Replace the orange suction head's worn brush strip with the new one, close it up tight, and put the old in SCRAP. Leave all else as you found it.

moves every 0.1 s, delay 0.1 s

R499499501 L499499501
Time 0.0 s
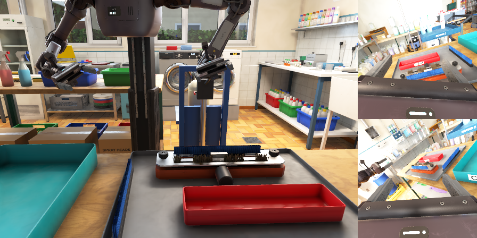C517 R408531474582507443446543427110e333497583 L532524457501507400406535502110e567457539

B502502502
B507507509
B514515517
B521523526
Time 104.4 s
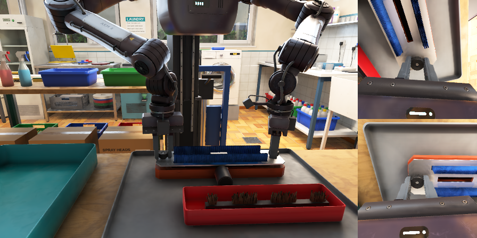C517 R488578403500600500600500505027e424478423 L570579406500600500541500591026e611472456

L501499502
hold
R501500501499501500500
hold
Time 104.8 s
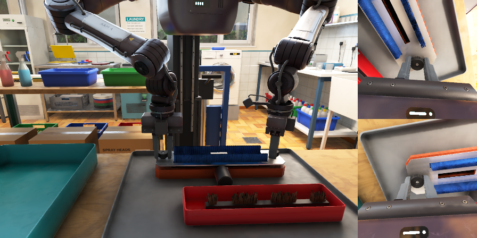C517 R488578403500600500600500498027e424478423 L570579406500600500547500588026e611471455

hold
R500500501500501500513 L501499502500501500514
hold
hold
hold
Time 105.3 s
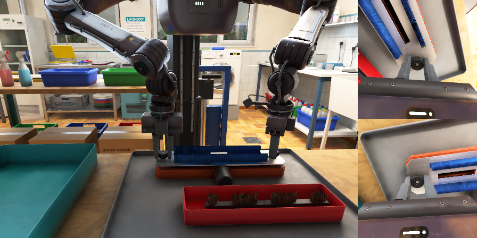C517 R488579403500600500600500498034e424479424 L570579406500600500547500588027e611471455

hold
hold
R501497501 L500497501
R501493501 L500493501
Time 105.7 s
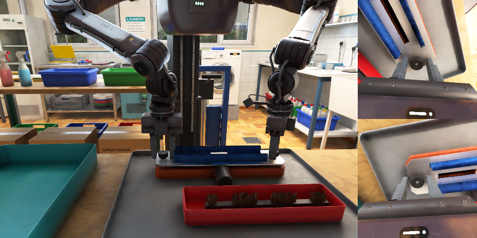C517 R488578403500600500600500497040e424478424 L570578406500600500548500588040e612471455

R500486501 L501487501
R500478501499499500500 L501479502
R500473501497498500516 L501472503498498500515
R499472501495495499500 L502470503494495500500
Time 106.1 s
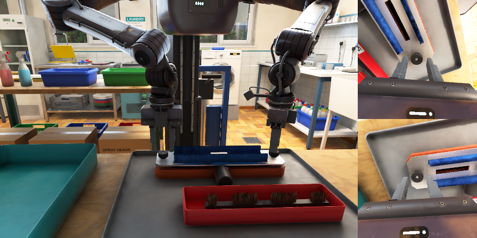C517 R488570402500600498600500499040e421475424 L570570406500600499547501588040e615467456

R497474499491491499500 L504472504491491500500
R496477497487488499500 L506473506487487501500
R494480497484485500500 L507474507484485502500
R494481498483484501500 L507475507483485503500
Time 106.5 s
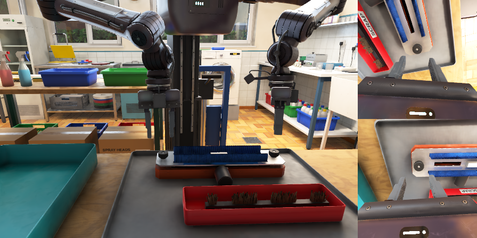C517 R486560401503598480599500516056e414468428 L573558408501598480530519593055e627463464

R494481497483484502500 L507475507483484504500
R494481496482484503500 L508475506483484505500e523494528
R494481497482485503500 L508475506483485506500
R495481498483487504500 L507476506484487506500
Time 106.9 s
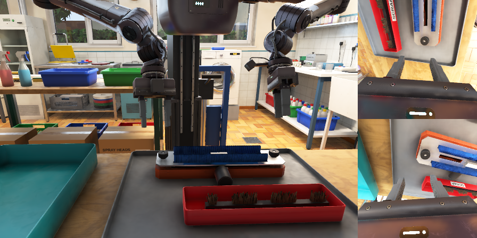C517 R484552399507590456592511538056e405458435 L576547410502590456506544589055e637460477

R496483498485489504500 L506480507486489506500
R497488498489491503500 L504485505490492505500
R498492498493495502500 L503491503494495503500
R499495499 L501496501
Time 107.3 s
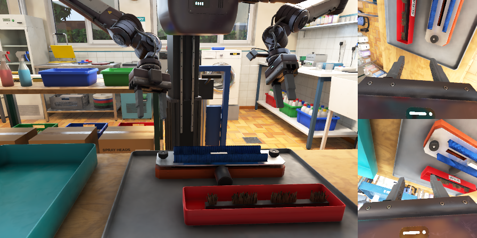C517 R482546398509582443585523547056e402452440 L578540412503582442491558581055e642460487

R500498500499499500500 L500499500
hold
hold
hold
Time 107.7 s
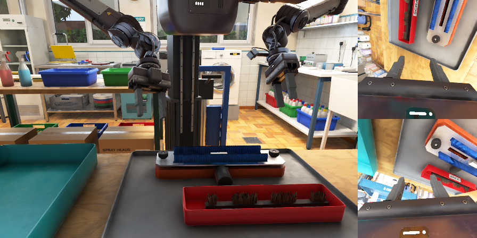C517 R482546398510581443585523547056e402452441 L578540412503581442491558581055e642460487

hold
R500500502
R499500502
hold
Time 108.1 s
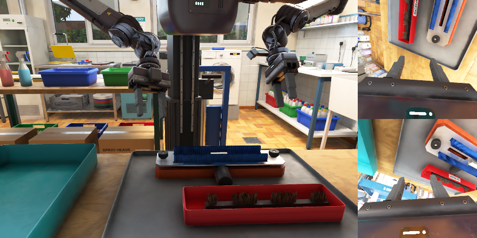C517 R482546398510581443585523547056e402451441 L578540412503581442491558581055e642460487

hold
hold
hold
hold
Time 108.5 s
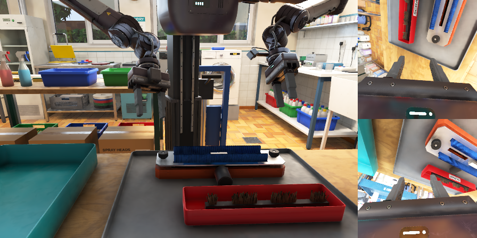C517 R482546398510581443585523547056e401451441 L578540412503581442491558581055e642460487

hold
hold
hold
hold
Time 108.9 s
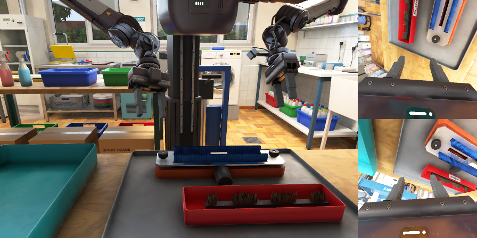C517 R482546398510581443585523547056e401451441 L578540412503581442491558581055e642460487

done
